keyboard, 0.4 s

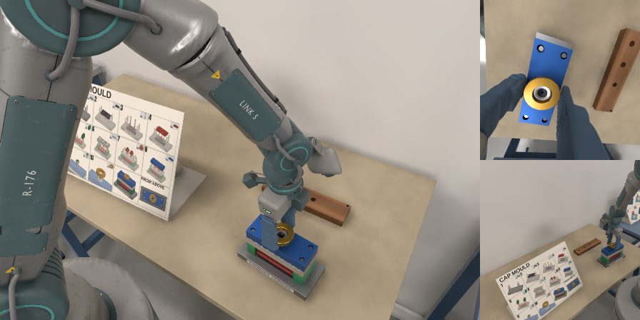R 65 628 454, 7 99 8, 61 -11 78, 53. Base. Camera 758, -4 69 72, 100 6 0

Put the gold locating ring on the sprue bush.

> f6 x10
